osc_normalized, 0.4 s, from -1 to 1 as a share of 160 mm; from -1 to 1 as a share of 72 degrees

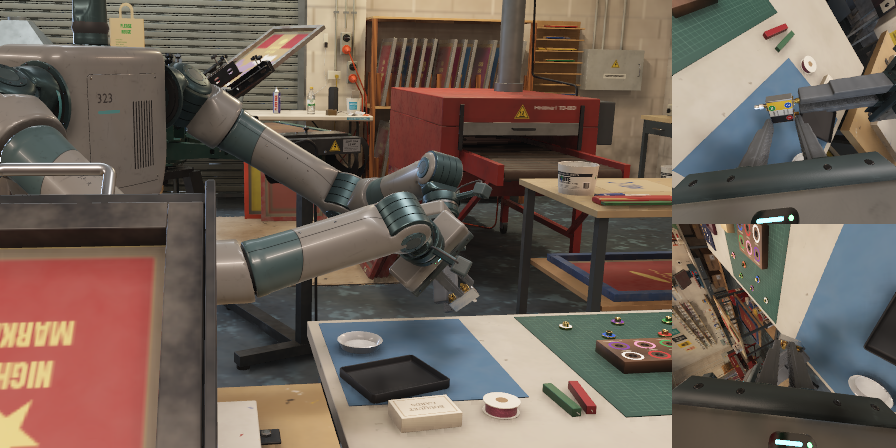R 740 110 132, 12 83 -55, -54 -41 -73, 14. L 709 136 90, 26 -56 -79, -11 -83 55, 40. Camera 1078 -1106 502, -42 88 -21, 90 43 2

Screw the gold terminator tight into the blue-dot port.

[-0.188, -0.249, 0.156, 0.000, 0.000, 0.000, 0.53, -0.005, -0.021, 0.001, 0.001, 0.011, 0.010, 0.99]
